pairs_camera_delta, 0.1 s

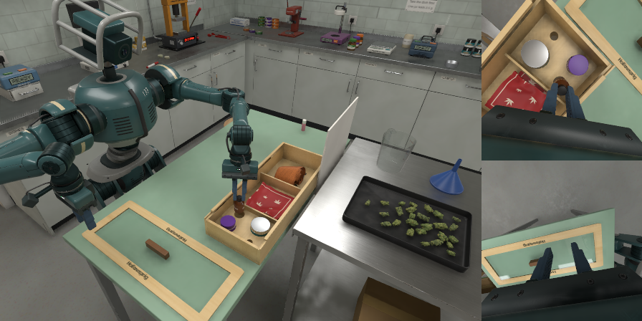R -419 164 775, 0 81 59, -82 -34 46, 36. L -5 117 938, -3 93 37, -100 -5 6, 17. Base. Camera 763, 0 -81 -59

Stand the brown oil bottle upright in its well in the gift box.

R: position x=+0 y=+0 z=+0 | L: position x=+0 y=+8 z=+7 rotation rx=-0.1 ry=+0.1 rz=-0.1 grip=-8 | base forward=+0 left=+0 turn_left=+0.0
